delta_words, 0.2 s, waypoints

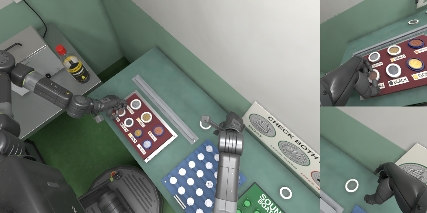R 176 828 266, -18 97 16, 65 0 76, 48, tips 15 4 124, 15 90 124, 6 43 74, -10 40 66, -21 39 59. L -265 893 357, 20 97 -15, -65 2 -76, 13, tips 17 -26 104, 18 -65 105, 6 -43 73, -10 -40 65, -21 -39 59. Base. Camera 911, -8 92 39, 100 9 0

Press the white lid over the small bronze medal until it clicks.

R right 0 tipaway 0t500500500i500500500m500500498r500500500l500500500 L left 2 down 11 near 1 tipnear 1 tipleft 1 close 8t500494501i500503501m500500494r500500494l501499496 B500500500
